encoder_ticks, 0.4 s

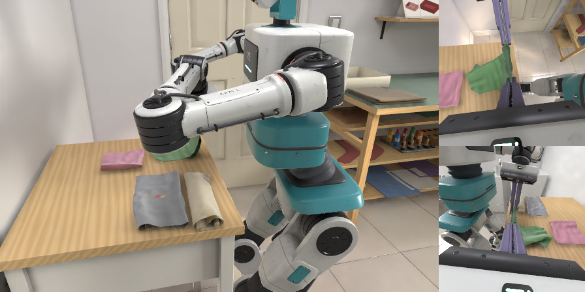R joints 58 88 -75 111 -30 73 -91, 299 -222 919, -19 88 -43, 98 15 -14, 2. L joints 80 18 -83 123 78 -67 25, 280 -109 895, -4 -52 -86, -98 -14 14, 3. Torso joints 302. Base. Camera 292 841 1270, -7 -91 -41, -100 8 0
2704,3050,1194,3316,1709,2874,1014,2,2958,2249,1099,3450,2941,1282,2338,3,302,0,0,2048

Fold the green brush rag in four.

2709,3059,1201,3316,1712,2889,1024,0,2962,2247,1107,3449,2956,1275,2340,5,302,0,0,2048
